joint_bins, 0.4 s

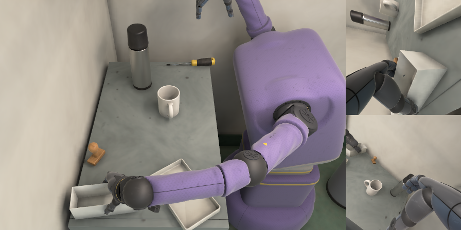R joints 165 1 -71 65 102 -115 70, 414 17 343, 0 0 -100, 100 0 0, 83, tips 17 -11 104, 26 92 107, 7 92 107. L joints -46 131 61 39 146 -70 -113, 725 500 49, 58 16 -80, -17 98 7, 66, tips 17 -1 106, 26 -83 106, 7 -83 106. Torso joints 133. Camera 538 890 814, 1 -68 -74, -100 -1 0

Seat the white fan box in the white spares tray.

128 128 128 128 128 128 128 255 128 128 128 128 128 128 128 128 128 128 128 128 128 128 128 128 151 128 127 128 128 131 128 128 132 128 128
